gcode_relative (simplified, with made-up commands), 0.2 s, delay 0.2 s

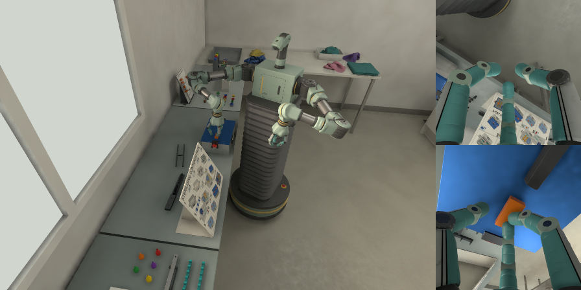R 390 -227 126, 1 1 -100, -35 94 0, 21, tips 0 -38 147, 8 4 144, -7 4 144. L 396 185 237, -4 -14 -99, -4 99 -14, 24, tips 0 20 147, 18 -10 147, -18 -10 147. Base. Camera 1556 528 1143, -66 -42 -63, -55 83 2

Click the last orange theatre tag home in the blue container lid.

T1 G91 G1 X1.3 Y-0.7 Z22.6 A0.0 B0.0 C0.0 S35.7
T2 G91 G1 X1.1 Y-0.8 Z-0.3 A0.0 B0.0 C0.0 S24.0
